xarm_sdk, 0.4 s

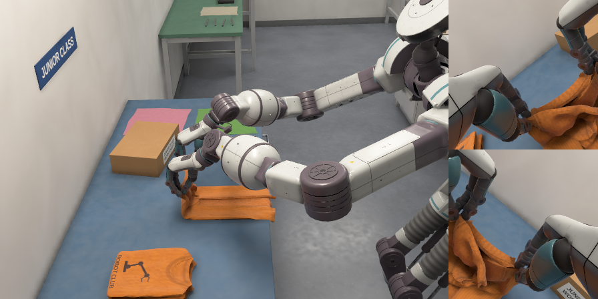R 885 -125 925, 17 3 -98, 97 18 17, 0, tips 21 46 154, 31 65 156, 6 62 155. L 895 45 925, 16 -3 -99, -97 19 -17, 0, tips 21 -48 153, 30 -67 155, 6 -60 154. Base. Camera 687 1425 1892, 3 -86 -51, -100 -2 -4
right.set_servo_cartesian([885.2, -124.7, 924.8, 170.0, 0.1, 100.2])
right.set_gripper_position(0)
right.move_thumb(21.2, 46.5, 153.9)
right.move_index(30.6, 64.6, 155.5)
right.move_middle(5.6, 62.2, 155.1)
left.set_servo_cartesian([894.5, 45.1, 925.1, -170.4, -0.1, -100.9])
left.set_gripper_position(0)
left.move_thumb(21.2, -48.2, 153.3)
left.move_index(29.5, -67.1, 155.3)
left.move_middle(5.8, -59.9, 154.2)
base.move(0.0, 0.0, 0.0)

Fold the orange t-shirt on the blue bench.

right.set_servo_cartesian([826.8, -124.1, 936.9, 167.7, -0.4, 101.0])
right.move_thumb(24.4, 75.9, 142.0)
right.move_index(28.4, 43.7, 146.5)
right.move_middle(6.6, 52.6, 149.8)
left.set_servo_cartesian([834.2, 44.9, 937.0, -168.0, -0.2, -101.7])
left.move_thumb(24.2, -75.0, 142.6)
left.move_index(28.8, -47.9, 147.3)
left.move_middle(6.6, -52.0, 150.0)
base.move(0.1, 0.1, 0.0)
